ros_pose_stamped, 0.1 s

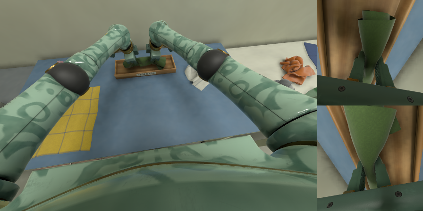R 697 -54 921, 37 16 -91, -93 3 -37, 18. L 697 49 918, 36 -17 -92, 93 2 36, 20. Base. Camera 127 -10 1366, 47 -7 -88, -15 -99 0
right_pose: {position: {x: 0.6971, y: -0.0543, z: 0.9211}, orientation: {x: -0.693, y: 0.690, z: -0.076, w: 0.194}}
right_gripper: {position: 0.0185}
left_pose: {position: {x: 0.6974, y: 0.0489, z: 0.9183}, orientation: {x: 0.696, y: 0.689, z: 0.071, w: 0.190}}
left_gripper: {position: 0.0196}
base: {forward: 0.0000, left: 0.0000, turn_left: 0.000}

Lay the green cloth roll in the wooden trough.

right_pose: {position: {x: 0.6910, y: -0.0543, z: 0.9185}, orientation: {x: -0.694, y: 0.693, z: -0.065, w: 0.186}}
right_gripper: {position: 0.0121}
left_pose: {position: {x: 0.6903, y: 0.0490, z: 0.9147}, orientation: {x: 0.697, y: 0.691, z: 0.063, w: 0.180}}
left_gripper: {position: 0.0135}
